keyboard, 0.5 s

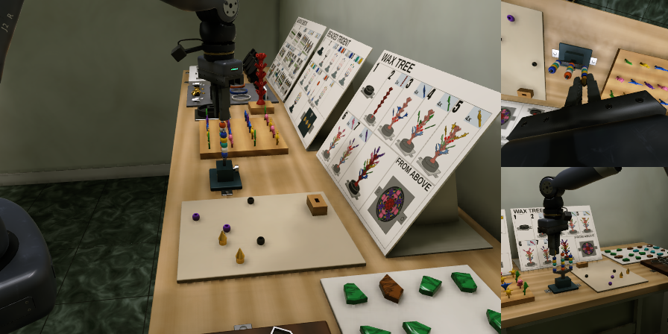R -67 270 849, 0 100 0, -59 0 81, 12. Base. Camera 420, 0 43 90, 100 1 0

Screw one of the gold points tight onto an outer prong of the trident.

> a1 f4 e11 x12
